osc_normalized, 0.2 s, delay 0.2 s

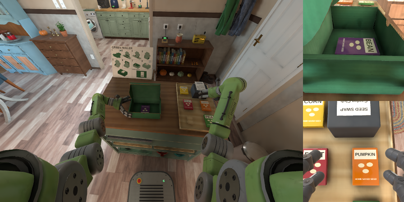R 609 -409 1034, 51 -4 -86, -8 -100 0, 92, tips 18 -54 147, 18 54 146, -18 54 146, -18 -54 146. L 580 144 942, -5 -95 -30, -100 6 0, 126, tips 19 81 138, 18 -86 137, -18 -81 140, -18 79 141. Base. Head 0 50. Camera 110 0 1577, 64 0 -77, 0 -100 0

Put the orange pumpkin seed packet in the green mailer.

[0.001, -0.014, -0.010, 0.000, -0.003, -0.002, -0.45, 0.000, 0.000, 0.000, 0.000, 0.000, 0.000, 0.000, 0.000, 0.000, 0.000, 0.000, 0.000, 0.001, -0.003, 0.000, 0.000, 0.000, 0.000, -1.00, 0.000, 0.000, 0.000, 0.000, 0.000, 0.000, 0.000, 0.000, 0.000, 0.000, 0.000, 0.000, 0.000, 0.000, 0.000, 0.000, 0.000]
